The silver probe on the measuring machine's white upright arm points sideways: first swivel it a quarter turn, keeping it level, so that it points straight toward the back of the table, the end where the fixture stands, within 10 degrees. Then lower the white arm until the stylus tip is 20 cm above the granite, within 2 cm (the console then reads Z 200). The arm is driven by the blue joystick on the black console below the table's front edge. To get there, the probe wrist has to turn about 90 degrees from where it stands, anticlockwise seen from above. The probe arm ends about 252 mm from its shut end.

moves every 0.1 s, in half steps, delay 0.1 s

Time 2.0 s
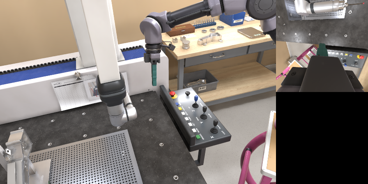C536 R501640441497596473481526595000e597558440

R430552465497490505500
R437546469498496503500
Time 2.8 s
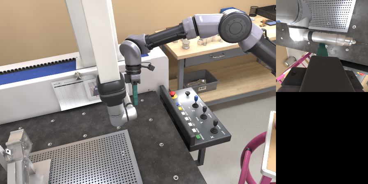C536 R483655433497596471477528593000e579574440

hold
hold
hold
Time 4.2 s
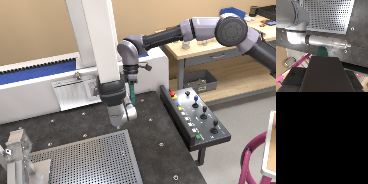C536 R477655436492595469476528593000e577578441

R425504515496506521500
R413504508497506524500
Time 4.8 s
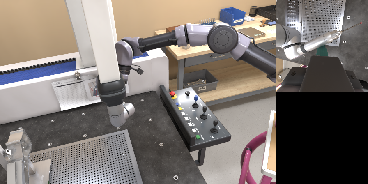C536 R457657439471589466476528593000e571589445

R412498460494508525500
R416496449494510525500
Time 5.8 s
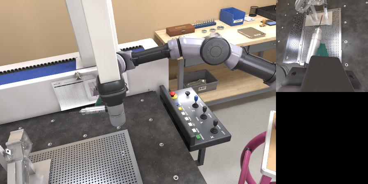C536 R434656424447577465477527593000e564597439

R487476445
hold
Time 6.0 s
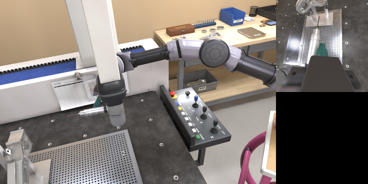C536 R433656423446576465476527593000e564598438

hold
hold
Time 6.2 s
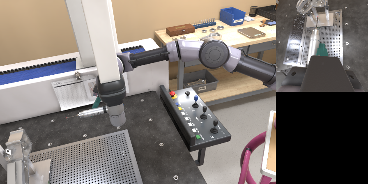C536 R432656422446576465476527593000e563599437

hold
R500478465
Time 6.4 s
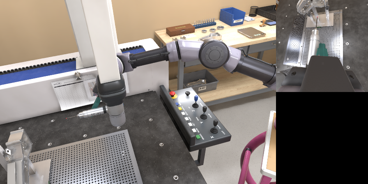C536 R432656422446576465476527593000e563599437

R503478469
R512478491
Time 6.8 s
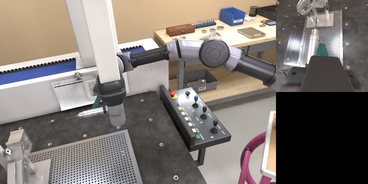C536 R434654423446576463476528593000e565596439

R561488581
R573498589
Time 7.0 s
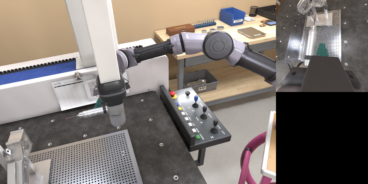C536 R440653432445576464476528593000e571590446

R582504578501500498500
R587512572504500493500
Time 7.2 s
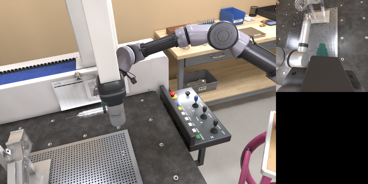C536 R449654441445576464477527593000e578583453

R591516569506502487500
R593518566507502485500
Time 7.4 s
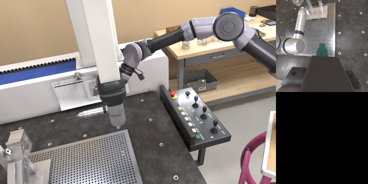C536 R461656450449579467479526594000e583578456

R594518564507502485500
R595520563507502485500
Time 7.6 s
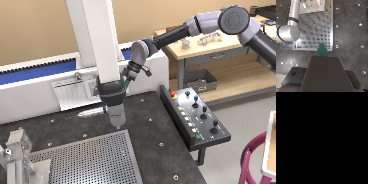C536 R468658455452582468481525595000e589573459

R595522563505502484500
R595524563505502484500
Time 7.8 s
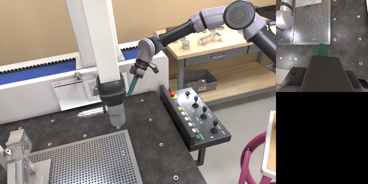C536 R478661462456585470483524595000e594570461

R596526561507502485500
R596526558507502485500
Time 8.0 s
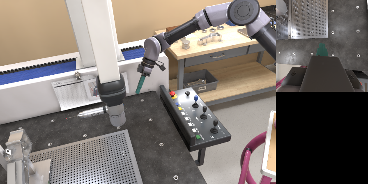C536 R489664469460588473485523596000e599567463

R597528556507504485500
R597530556507504485500
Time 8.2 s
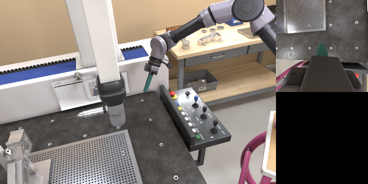C536 R499667476465590475487522597000e603564464

R597532556506502487500
R595534555506502487500
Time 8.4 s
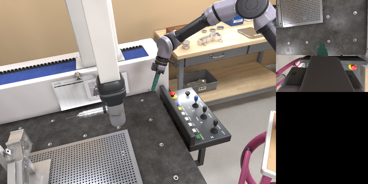C536 R509671482469592477489520597000e607562465

R596536554507502485500
R595536551507502485500
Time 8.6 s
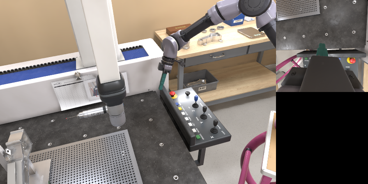C536 R522676489474595480492518598000e610561467

R594540550507502485500
R596544549507504485500
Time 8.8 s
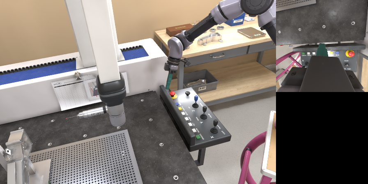C536 R530679494478596482493517598000e613561468

R592548544507504485500
R590552545505502489500
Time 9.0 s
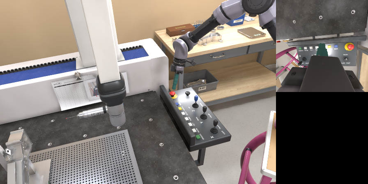C536 R540685499482597485495515599000e614561470

R586560540502500492500
R580566537
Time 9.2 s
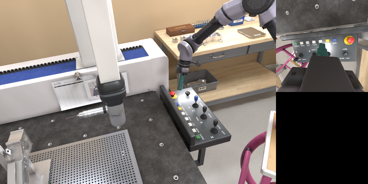C536 R551693505486598485496514599000e616562473

R568568527
R556568520
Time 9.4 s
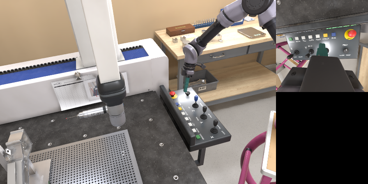C536 R558701508486598485496514599000e618565478

R544566513503500499500
R529558506
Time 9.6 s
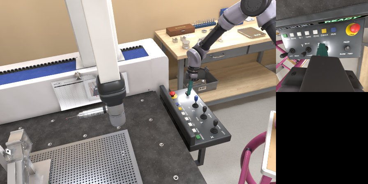C536 R561707509486598486496514599000e619568482

R517546503
R511532502
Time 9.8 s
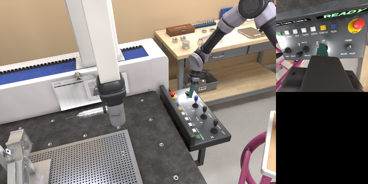C536 R563713510486598486496514599000e618571485

R507520500
R504508498
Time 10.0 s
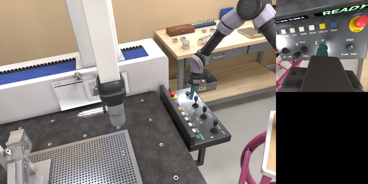C536 R564715510486598486496514599000e618573486

hold
hold
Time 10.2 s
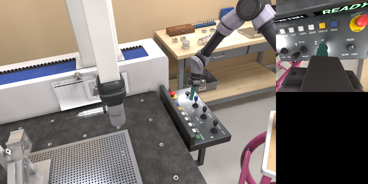C536 R564715510486598486496513599000e618573486

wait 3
R499498497
hold
R500498496
hold
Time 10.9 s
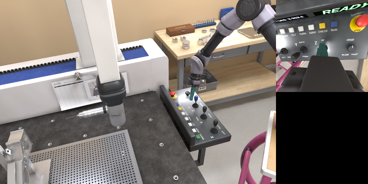C536 R564716510486598486496513599000e617573486

hold
R521496501
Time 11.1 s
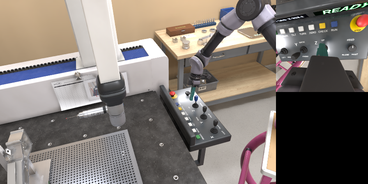C536 R564716510486598486496513599000e617573486

R539496505500502500500
R547496507
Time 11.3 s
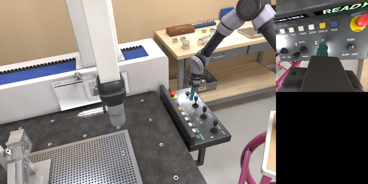C536 R568716510486598486497513599000e620572487

R541498506
R524498503
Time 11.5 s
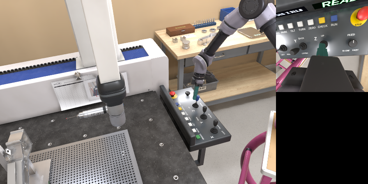C536 R571716511486598486497513599000e623571488

hold
hold
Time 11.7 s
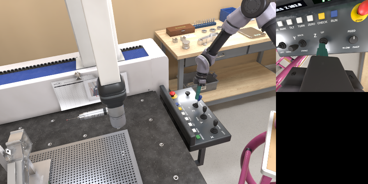C536 R573716511486598486497514599000e623571488

hold
hold
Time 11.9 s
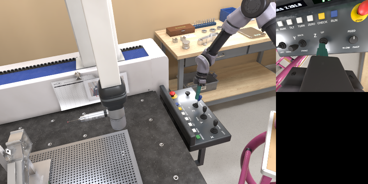C536 R573716511486598486497514599000e624571488

hold
hold
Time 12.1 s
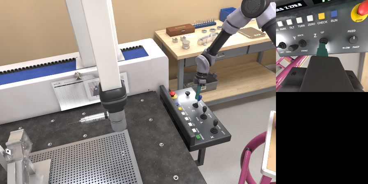C536 R573716511486598486497514599000e624571488

R504496498
hold
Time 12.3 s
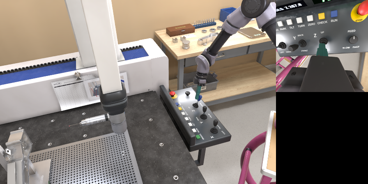C536 R573716511485598486497514599000e624571488

hold
hold
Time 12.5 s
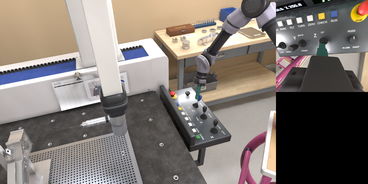C536 R573716511485598486497514599000e624571488

hold
hold
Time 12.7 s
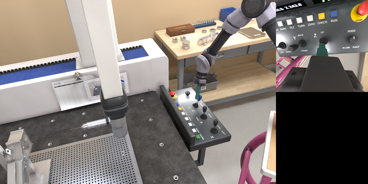C536 R573716511485598486497514599000e624571488

hold
R501498498
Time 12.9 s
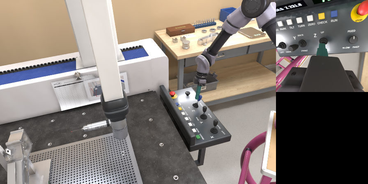C536 R573716511485598486497514599000e624571488

R498498496
R481498493
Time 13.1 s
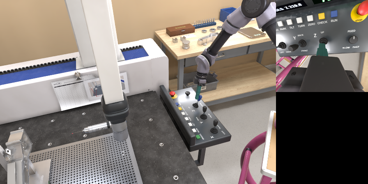C536 R573716511486598486497514599000e623571488

R463498487
R457498486
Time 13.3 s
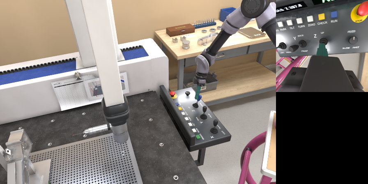C536 R570716511486598486497514599000e621572487

R461496488
R475496492
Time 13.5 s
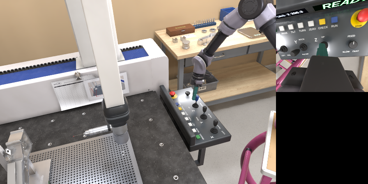C536 R565716509486598486497514599000e618573486

hold
hold
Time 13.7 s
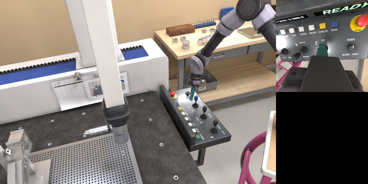C536 R563716509486598486497514599000e617573486

hold
R498478496500500500540
R491456495500500500540
